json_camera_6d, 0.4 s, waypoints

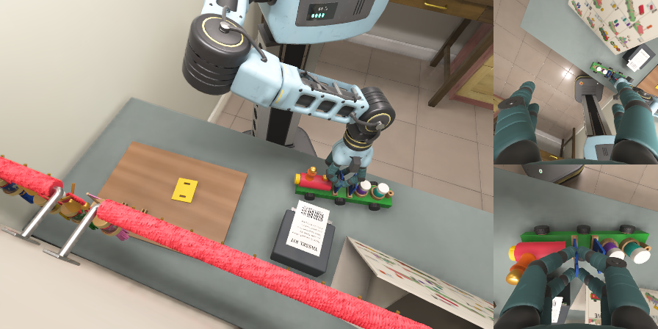R 239 32 684, 2 61 79, 99 10 -10, 0, tips 19 -6 130, 19 8 131, -19 8 130, -19 -7 130. L 517 -136 331, -3 51 86, -97 19 -14, 112, tips 19 66 131, 19 -66 131, -19 -66 131, -19 66 131. Base. Camera 1463, 3 -51 -86
{"right": {"position": [0.239, 0.032, 0.684], "rotation": [0.145, -0.787, 0.600, 0.989, 0.103, -0.103], "gripper": 0.000, "thumb": [0.019, -0.006, 0.130], "index": [0.019, 0.008, 0.131], "middle": [-0.019, 0.008, 0.130], "ring": [-0.019, -0.007, 0.130]}, "left": {"position": [0.517, -0.136, 0.331], "rotation": [0.235, 0.841, -0.487, -0.972, 0.189, -0.142], "gripper": 0.112, "thumb": [0.019, 0.066, 0.131], "index": [0.019, -0.066, 0.131], "middle": [-0.019, -0.066, 0.131], "ring": [-0.019, 0.066, 0.131]}, "base": [0.000, 0.000, 0.000]}

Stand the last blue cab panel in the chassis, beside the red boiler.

{"right": {"position": [0.239, 0.037, 0.692], "rotation": [0.149, -0.787, 0.598, 0.989, 0.107, -0.106], "gripper": 0.000, "thumb": [0.019, 0.013, 0.120], "index": [0.019, -0.024, 0.109], "middle": [-0.019, -0.023, 0.109], "ring": [-0.019, 0.023, 0.111]}, "left": {"position": [0.518, -0.136, 0.331], "rotation": [0.235, 0.841, -0.488, -0.972, 0.189, -0.142], "gripper": 0.112, "thumb": [0.019, 0.066, 0.131], "index": [0.019, -0.066, 0.131], "middle": [-0.019, -0.066, 0.131], "ring": [-0.019, 0.066, 0.131]}, "base": [0.000, 0.000, 0.000]}
